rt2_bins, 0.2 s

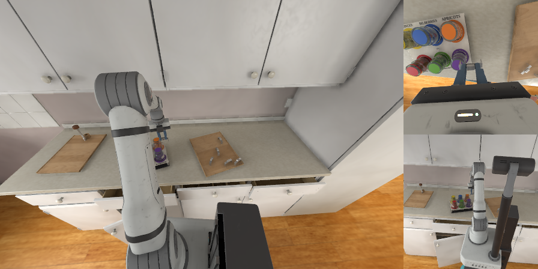R 194 -523 194, -1 0 -100, -94 -33 1, 21. Base. Head -87 41. Camera -72 66 742, 4 -75 -65, -100 -5 0

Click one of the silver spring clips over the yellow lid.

0 166 132 133 128 128 129 230 128 128 128 128 128
